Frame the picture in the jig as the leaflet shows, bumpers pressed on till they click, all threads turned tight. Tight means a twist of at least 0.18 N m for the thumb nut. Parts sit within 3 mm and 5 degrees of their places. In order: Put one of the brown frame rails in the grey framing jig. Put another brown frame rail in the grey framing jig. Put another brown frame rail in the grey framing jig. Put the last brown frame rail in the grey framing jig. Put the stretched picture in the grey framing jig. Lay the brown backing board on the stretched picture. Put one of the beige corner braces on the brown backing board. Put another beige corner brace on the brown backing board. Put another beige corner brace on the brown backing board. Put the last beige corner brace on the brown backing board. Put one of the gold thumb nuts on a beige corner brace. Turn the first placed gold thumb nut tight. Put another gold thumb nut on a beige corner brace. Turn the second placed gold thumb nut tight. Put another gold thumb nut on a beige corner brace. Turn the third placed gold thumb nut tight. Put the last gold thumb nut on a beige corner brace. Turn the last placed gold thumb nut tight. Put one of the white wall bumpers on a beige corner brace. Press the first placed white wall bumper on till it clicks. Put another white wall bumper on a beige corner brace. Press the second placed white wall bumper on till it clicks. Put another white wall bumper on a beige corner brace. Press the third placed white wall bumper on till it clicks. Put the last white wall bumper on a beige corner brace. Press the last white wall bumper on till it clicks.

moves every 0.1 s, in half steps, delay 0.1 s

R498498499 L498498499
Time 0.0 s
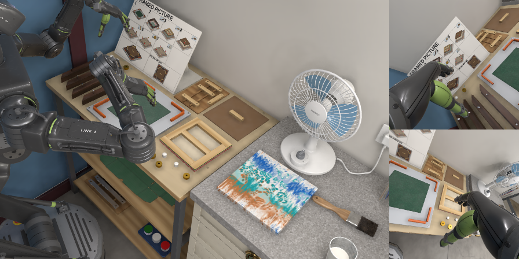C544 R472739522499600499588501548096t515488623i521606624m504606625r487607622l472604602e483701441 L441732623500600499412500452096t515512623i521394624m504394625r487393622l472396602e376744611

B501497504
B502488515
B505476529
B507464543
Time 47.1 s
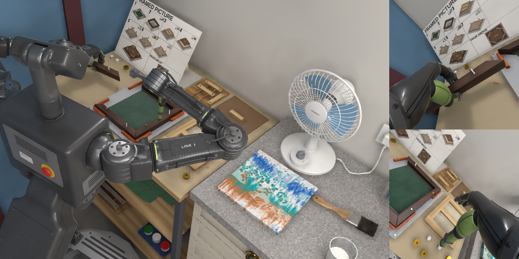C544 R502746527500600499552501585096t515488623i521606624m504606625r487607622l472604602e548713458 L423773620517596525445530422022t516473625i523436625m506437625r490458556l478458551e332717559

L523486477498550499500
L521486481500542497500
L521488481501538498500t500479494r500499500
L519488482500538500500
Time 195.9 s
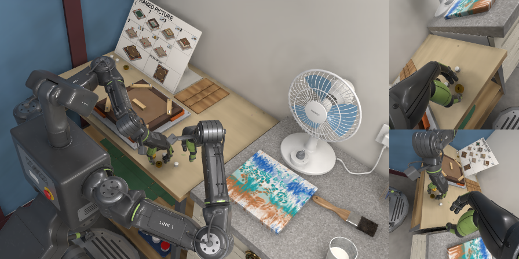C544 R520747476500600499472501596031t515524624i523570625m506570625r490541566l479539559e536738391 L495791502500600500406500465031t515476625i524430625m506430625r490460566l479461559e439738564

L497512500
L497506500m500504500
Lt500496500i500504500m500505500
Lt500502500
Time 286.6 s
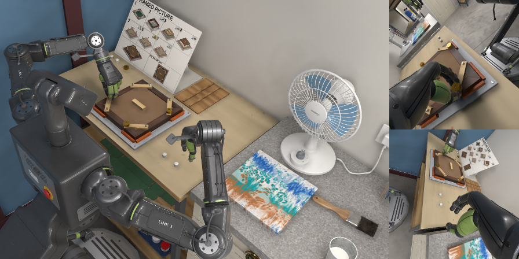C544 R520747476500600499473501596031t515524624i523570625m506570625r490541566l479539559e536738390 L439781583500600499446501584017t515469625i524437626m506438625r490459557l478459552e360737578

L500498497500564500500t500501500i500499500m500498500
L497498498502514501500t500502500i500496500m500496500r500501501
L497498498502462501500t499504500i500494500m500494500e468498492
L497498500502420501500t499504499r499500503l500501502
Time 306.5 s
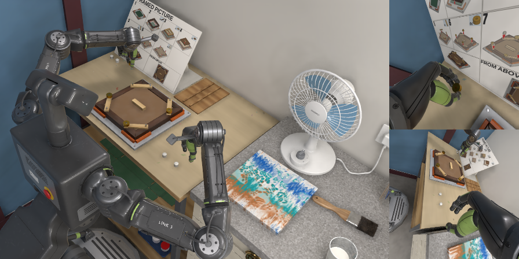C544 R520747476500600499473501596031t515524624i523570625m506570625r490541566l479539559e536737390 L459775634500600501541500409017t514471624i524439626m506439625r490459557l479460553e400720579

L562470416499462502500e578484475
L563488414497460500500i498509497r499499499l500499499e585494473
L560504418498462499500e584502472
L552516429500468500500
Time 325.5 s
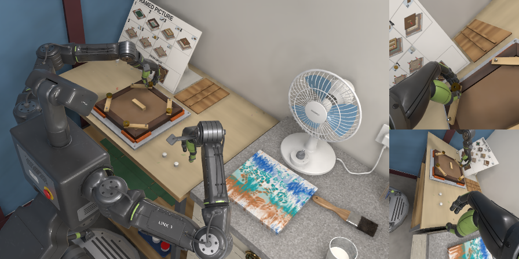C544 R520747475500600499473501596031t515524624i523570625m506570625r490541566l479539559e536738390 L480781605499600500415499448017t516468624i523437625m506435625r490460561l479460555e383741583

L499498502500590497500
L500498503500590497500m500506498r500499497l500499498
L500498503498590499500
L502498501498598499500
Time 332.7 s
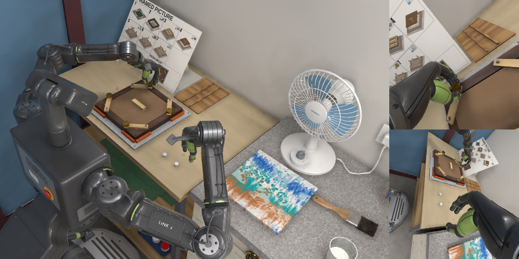C544 R520747475500600499473501596031t515524624i523570625m506570625r490541566l479539559e536738390 L480781605499600499422498438017t516469625i524438625m507437626r490460563l479461557e385740583

L499498502500590497500r500500497l500500498
L499498502498592499500
L499498502498592499500t499486496r500499497l500499498
L499498502498594499500
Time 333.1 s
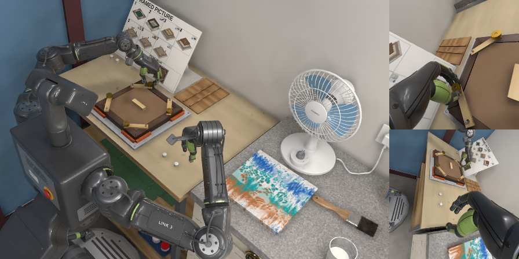C544 R520747475500600499473501596031t515524624i523570625m506570625r490541566l479539559e536738390 L480781605499600499400499508017t516469625i524438626m506437625r490460559l479461554e389744583

L500498500500598500500
L500498500498594499500t499492498i499504499m500504499l500500499
L500498500498578499500t500499500i500501500m500501500r500500501l500500501
L501498498498546499500t500502500i500498500m500498500
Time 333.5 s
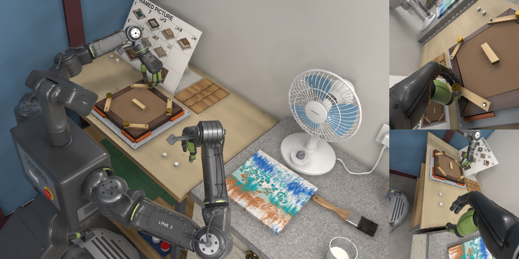C544 R520747475500600499473501596031t515524624i523570625m506570625r490541566l479539559e536737390 L480781605499600499427500569018t516470625i524438626m506437626r490459558l478460552e409744581

L500498497500498500500t499504500i500497500m500496500e499496502
L498498499500454500500t498505500i500494500m500494500r500501501l500501501e434504516
L496498499500422500500t498503499m500497500r500500502l500500502
L496498499500408500500i499497500r500500502l500500503
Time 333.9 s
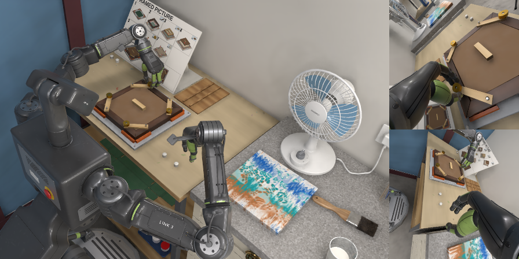C544 R520748476500600499473501596031t515524624i523570625m506570625r490541566l479539559e536737390 L480781605499600500420499560028t516475625i524433626m506432626r490460559l478460554e400744583

L497496498500406497500t499500500r500499504l500500503
L500498497500406497500r500500504e432486502
L500498497498408499500t500499500r500499503l500500502
L500496497500410500500r500500502
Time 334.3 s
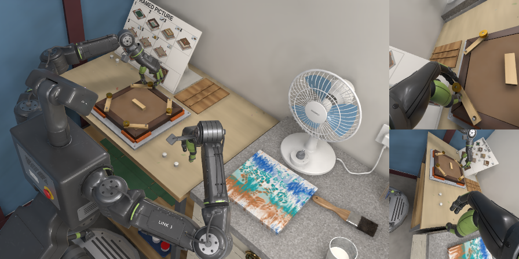C544 R520747476500600499473501596031t515524624i523570625m506570625r490541566l479539559e536737390 L480781605499600500400499503029t515476625i523431626m506432625r490459563l478460557e386743583

L500498497500410500500r500500502l501500501
L500496500501408498500l501501501e510496500
L500498500501406498500
L500498500500400500500
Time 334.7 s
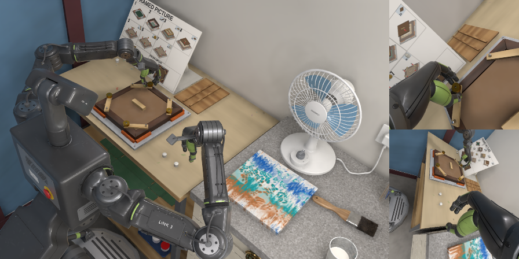C544 R520748475500600499473501596031t515524624i523570625m506570625r490541566l479539559e536737390 L480781605500600499425499434028t515475624i523431626m506432625r490459566l479461559e386740583

L500496500500396500500
L498498499500394500500e586476492
L498498499500398503500t500495500i500507500m501505500
L498496499500418503500
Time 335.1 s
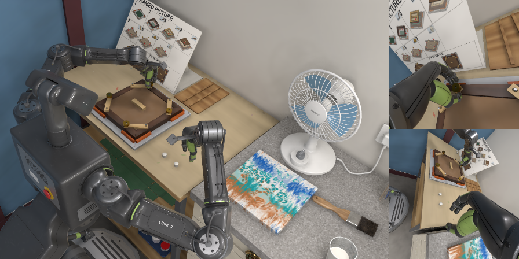C544 R520748476500600499473501596031t515524624i523570625m506570625r490541566l479539559e536738390 L480781605501600499482499402028t515475624i523431626m506432625r490459566l479461559e398738583

L497498498499450502500t500495500i500507499m500505500
L496498499499498502500t499500500i500507500m500501500
L496500499499542502500t500498499i500503499m500502499
L496500499500576500500t501493498i499504498m500505498r500500499l500500499e432498512
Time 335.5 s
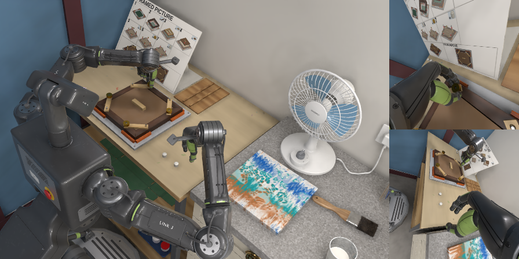C544 R521748475500600499473501596031t515524624i523570625m506570625r490541566l479539559e536738390 L480780605500600500518500402020t515471625i524438626m506436626r490459566l479461559e407737581

L497500498500598500500t501487497i499505498m499506498r500500497l500500497
L497498498500606500500t500486496i499506498m499506498l501500497
L497498500498606499500i499507498r500500497
L497498500498600499500i499508498r500500497l501499498
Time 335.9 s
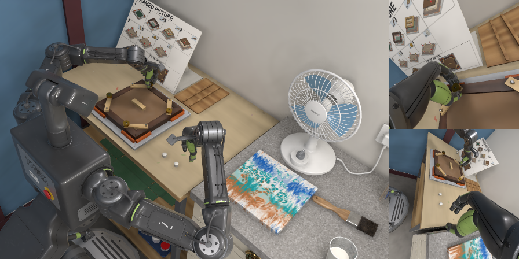C544 R520747475500600499473501596031t515524624i523570625m506570625r490541566l479539559e536738390 L480781605499600500454499411017t516470624i524439626m506437625r491459563l479461557e391738583

L497498500498596499500l500500498e460512499
L499498502500592497500r499500497l500500498
L499498502500590497500t499488497l500500498
L498498503498590499500r500499497l500499498
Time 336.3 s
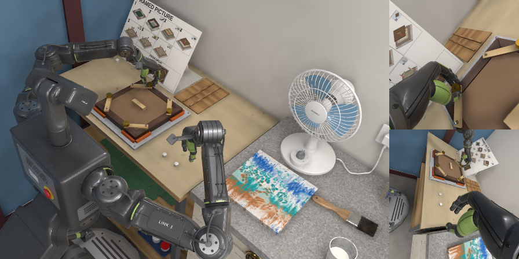C544 R520747476500600499473501596031t515524624i523570625m506570625r490541566l479539559e536737390 L480781605499600499404499471017t516470624i524440626m506437625r490460560l479461554e384742583

L499498502498592499500
L499498502498594499500
L499498502498598499500r500499498l500499499
L499498502500596497500t499491497i499505498m500504498r500499499
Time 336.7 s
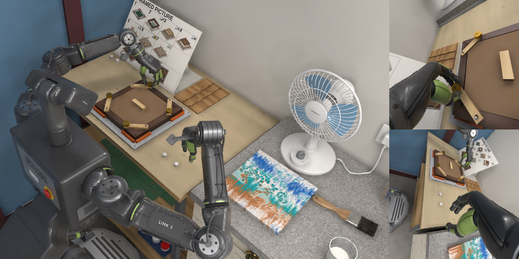C544 R520747475500600499473501596031t515524624i523570625m506570625r490541566l479539559e536737390 L480781605498600499408499538017t516470624i524439626m506437625r490459558l479460552e397745583

L500498500500580497500t500498499i500502499m500501499r499500500
L500498500500558500500t500502500i500499500m500499500r500501501l500501501
L500498500500532500500t499503500i500497500m500497500
L498498499500512500500t499505500i500494500m500494500
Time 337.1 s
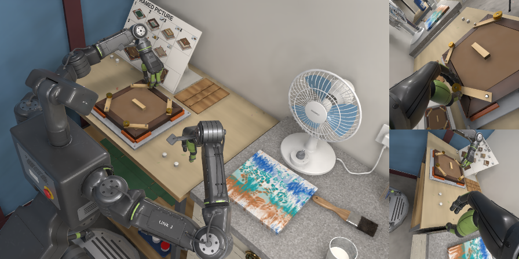C544 R520747476500600499473501596031t515524624i523570625m506570625r490541566l479539559e536737390 L480781605499600500437500577019t517471624i525438626m506437625r490459557l478459552e412743580

Lt498504500i499492499m500496500r500501504l501501502
Lt499501500i499495499l501502503
L498498499500496500500i499498500r500501504l500501505
Re500502500 L498498499500476500500i500501500l500500504e463502511
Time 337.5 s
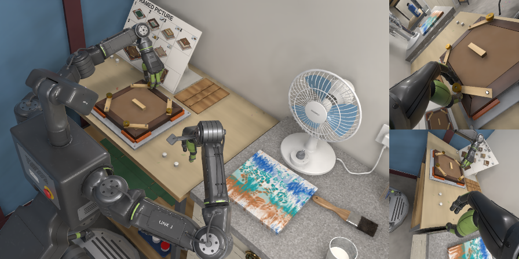C544 R520747476500600499473501596031t515524624i523570625m506570625r490541566l479539559e536737390 L480781605499600500441500581030t516476624i524431625m506432625r490460561l479461554e414743579

L497498500500452500500r500500502
L494496501500424500500r500500502l501500502
L496496499501404498500r500500502
L497496498500402497500r500500502l500500501
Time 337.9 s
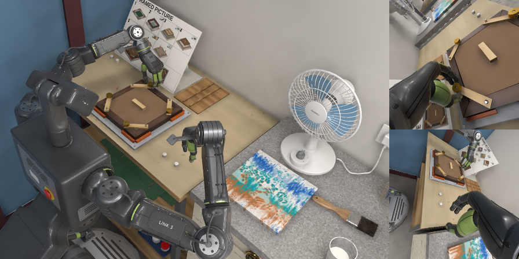C544 R520747475500600499473501596031t515524624i523570625m506570625r490541566l479539559e536737390 L480781605498600500417499556028t516475624i524432625m506432625r490460564l479461558e401744582

L500498497500404497500e423484500
L501498498500408497500
L500498497500410497500
L500498497498410499500
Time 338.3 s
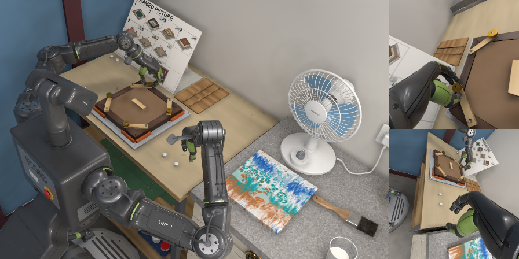C544 R520747476500600499473501596031t515524624i523570625m506570625r490541566l479539559e536737390 L480781605499600500402499480028t516475624i524432625m506432625r491460565l479461559e383741583

L498496499500408500500e510496500
L500496500500406500500
L500498500500400500500
L500498500500396500500
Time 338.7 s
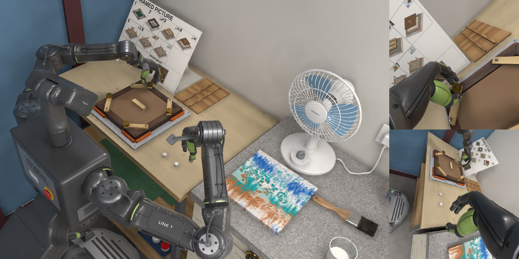C544 R520747476500600499473501596031t515524624i523570625m506570625r490541566l479539559e536737390 L480781605500600499437499422028t516475624i524432625m506432625r491460565l479461559e389740583

L498500499500394500500e585482493
L498498499500398500500t499495500i500504500m500504500
L498496499500418503500
L497498498500446503500i500504500m500505500e553494488
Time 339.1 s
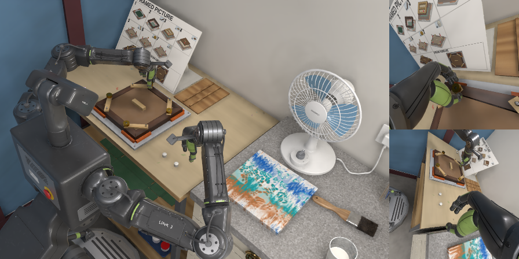C544 R520747476500600499473501596031t515524624i523570625m506570625r490541566l479539559e536737390 L480780605502600500507500400024t515473624i524434625m506434625r491460565l479461559e405738581

L497498498499492502500t500501500i500504500m500505500
L497498498499538502500i500504500m501500500
L496500499499574502500i500504500
L498500499500596500500t500498500i499500500m500502499e414504511
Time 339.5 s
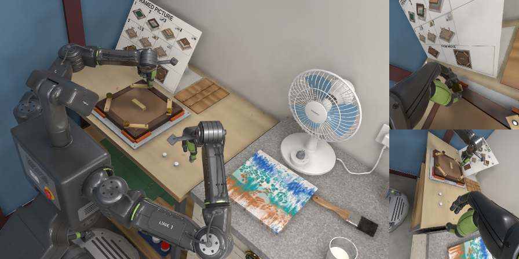C544 R520748475500600499473501596031t515524624i523570625m506570625r490541566l479539559e536737390 L480780605500600500509500400021t515472624i524437625m506436626r491460565l479461559e404737581

L498500499498606499500t501493499i499502499m500505499l500500499
L497498498498606499500t501488497i499505498m499507498r500500497l501500497
L498496499498602499500t501487497i499508498m500507498
L498498499501596498500r500500497l501499497
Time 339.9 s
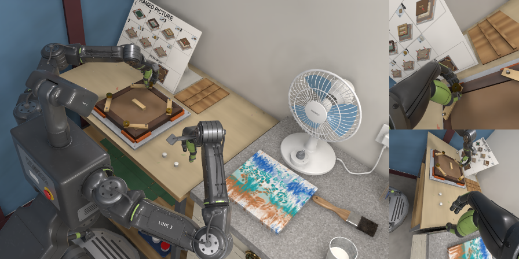C544 R520747476500600499473501596031t515524624i523570625m506570625r490541566l479539559e536738390 L480781605499600499432499427018t516470624i524437625m506438625r491460564l479461558e385740583

L498498499500592497500t500488497i499508498r500500497l501499497
L498498499498590499500e500514500
L499498502500588500500r500500497l500500498
L499498502501590498500
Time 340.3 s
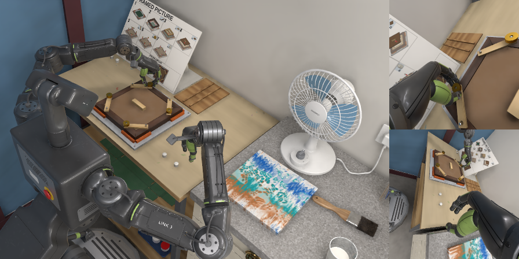C544 R520747476500600499473501596031t515524624i523570625m506570625r490541566l479539559e536737390 L480781605499600499401499486018t516471624i524438626m506438625r491460560l480460554e385743583

L498498499501594498500t499488497i499507498r499499497l500500498
L498498499500598500500
L497498500500596500500t499491497i499505498m500504498
L498498499500582500500t500497499i499502499m500501499r500500501l500500501
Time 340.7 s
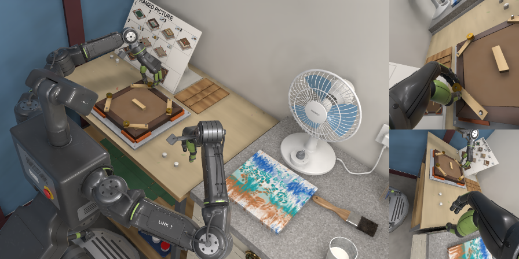C544 R520747476500600499473501596031t515524624i523570625m506570625r490541566l479539559e536737390 L480781605499600499415500553018t516471625i524438626m507439625r490460558l479460552e402745582

L498496499502558501500t500501500i500499500m500499500
L497496500502512501500t500503500i500497500m500497500
Re500502500 L496496499502466501500t499505500i500495500m500495500e452502513
L494498501502430501500
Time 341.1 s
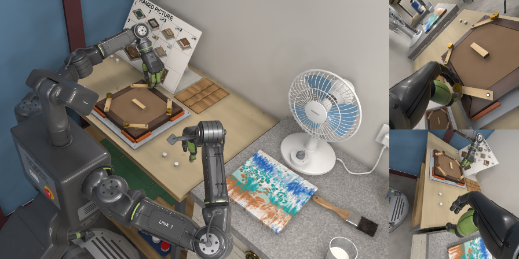C544 R520748476500600499473501596031t515524624i523570625m506570625r490541566l479539559e536737390 L481781605500600499435500576022t517473625i524436625m507437625r490460559l478460553e411744580

L496498499500410500500t499501500i500497500m500496500r500500502l500500502
L498498499498404499500r500501503l500501504e404498508
L498498499498404499500r500500502
L498496499501408498500r500500502l501500504
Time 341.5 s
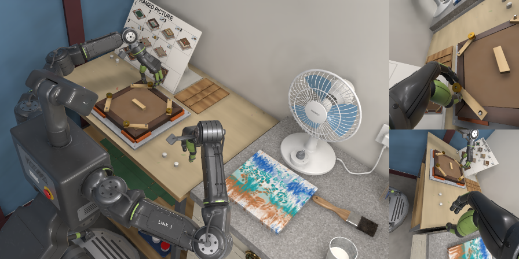C544 R520747476500600499473501596031t515524624i523570625m506570625r490541566l479539559e536737390 L480781605499600499403499526029t516476625i524432625m507432625r490460561l478461555e391745583

L500498497501410498500r500500502l501500502
L500498497501410498500r500500502l501500502
L498498499500410500500r500500502l500500501e507494501
Re503508502 L498496499498408499500r500500502
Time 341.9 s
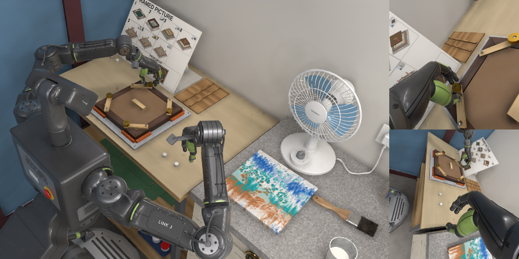C544 R520747476500600499473501596031t515524624i523570625m506570625r490541566l479539559e536737390 L480781605500600500409499459029t516475625i524432625m507432625r490460563l479461559e383741583

L500498500500402500500
L500498500500396500500r500499501
L501496498500394500500r500499501e579478494
L498498499500394500500t499495500i500505500m500504500
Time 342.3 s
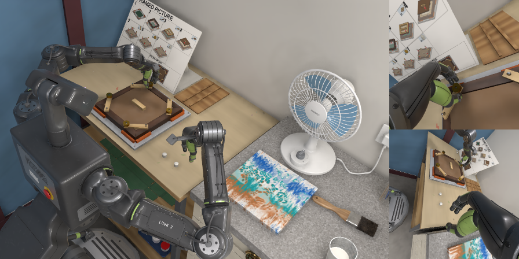C544 R520747476500600499473501596031t515524624i523570625m506570625r490541566l479539559e536738390 L480781605501600499467500405029t516475625i524432625m507432625r490460565l479461559e396739583

L498498499500412503500m500505500
L497498498500438503500t500495500i500505500m500505500e561494487
L497498498499484502500t501500500i500505500m500505500
L497498498499530502500i500505500m499500500
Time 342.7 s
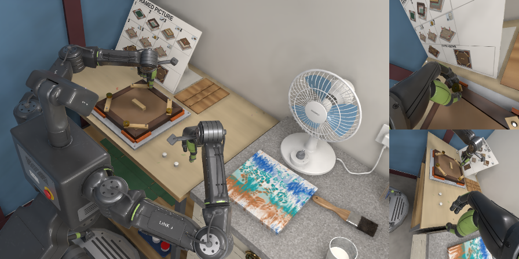C544 R520747475500600499473501596031t515524624i523570625m506570625r490541566l479539559e536738390 L480780605501600500520500402021t514472625i524436625m507436625r490460566l479461559e407737581

L496500499499568502500t501496499i499502499m500502499
L498500499500594500500t500490498i499503499m500503499r500500498l500500499e422504512
L497500500500604500500t501487497i499505498m500505498r500500497l501500497
L496498499498606499500t500486496m500506497
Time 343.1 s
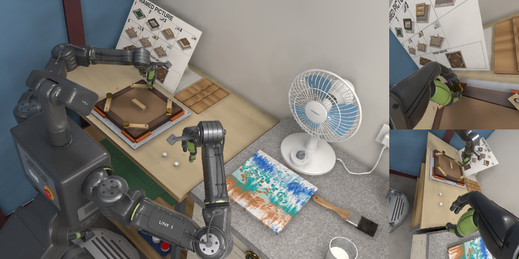C544 R520748475500600499473501596031t515524624i523570625m506570625r490541566l479539559e536738390 L480781605500600500468500405018t516471625i524439625m506437625r490460565l479461559e393738583

L497498500498602499500i499506498m500507497r500500497l501499497
L497498500501596498500t498488496r500500497
L499498502501592498500l500500498e476512499
L499498502498590499500r500500497l500500498
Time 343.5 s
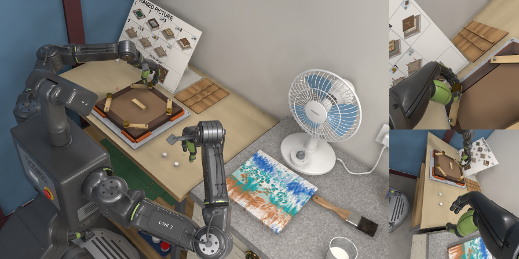C544 R520747476500600499473501596031t515524624i523570625m506570625r490541566l479539559e536738390 L480781605499600500417499444017t517470624i524439625m507437625r491460561l479460556e384741583

L498498503498590499500
L498498503498592499500r499499497l500499498
L499498502498594499500
L499498502498596499500
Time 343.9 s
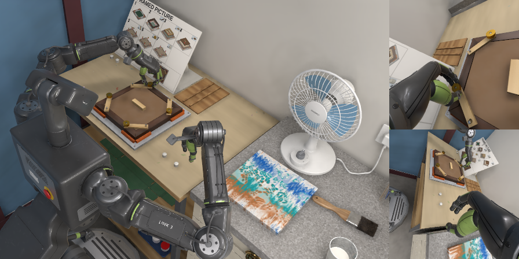C544 R520747475500600499473501596031t515524624i523570625m506570625r490541566l479539559e536738390 L480781605499600500400499508017t517470624i524439625m507437625r490460558l479460553e387744583

L499498502500598500500t497489497i499504499m499506498r500499499l500499499
L500498500500586500500t499496499i500502499m500503499l500500499
L500498500498566499500t500501500i500499500m500499500r500500501l500500501
L498498499500538500500t500503500i500497500m500497500r500501501
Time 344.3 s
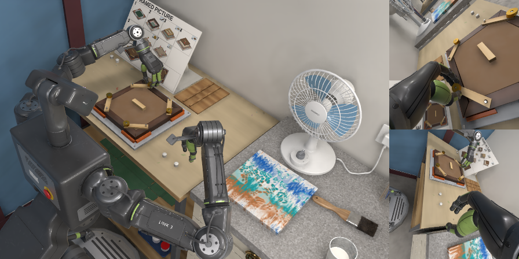C544 R520747475500600499473501596031t515524624i523570625m506570625r490541566l479539559e536738390 L480781605499600500432500573018t517470624i524438625m506437625r490458557l478459552e411744580

L498498499500516500500t499504500i500496500m500496500
hold
Lt499501500i500497500m500498500r500500501l501501501
Lt499500500i500498500r500500504l501502503
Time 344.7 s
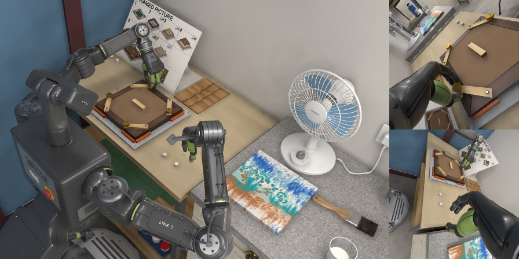C544 R520747476500600499473501596031t515524624i523570625m506570625r490541566l479539559e536738390 L480781605500600500441500581026t517474624i524434625m506433625r490459558l478459553e414743579

Lt498500500m500499500
L498498499500492500500i500499500r500501503l501502503
Re500500500 L498496499500472500500r500501503l500500502e456502514
L497496500500446500500r500500502l500500502
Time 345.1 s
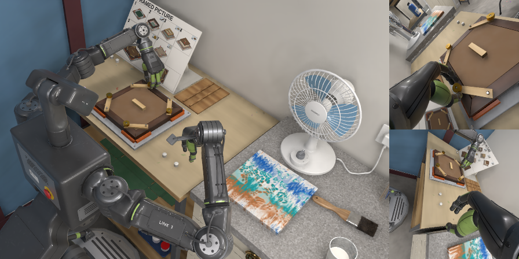C544 R520747475500600499473501596031t515524624i523570625m506570625r490541566l479539559e536738390 L480781605499600500439500579027t515474624i524432625m506432625r490460562l479461556e413743579

L496496499500422500500r500500502
L496498499500406500500r500500502l500500502
L497498498500402497500r500500502e407498508
L500498497500406497500
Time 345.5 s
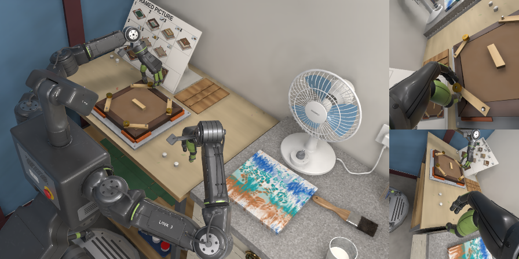C544 R520747476500600499473501596031t515524624i523570625m506570625r490541566l479539559e536738390 L480781605498600500407498537028t515474624i524432625m506432625r490460565l479461559e395745583

L500498497500410497500
L500498497500410500500
L498496499500410500500
L498496499501408498500
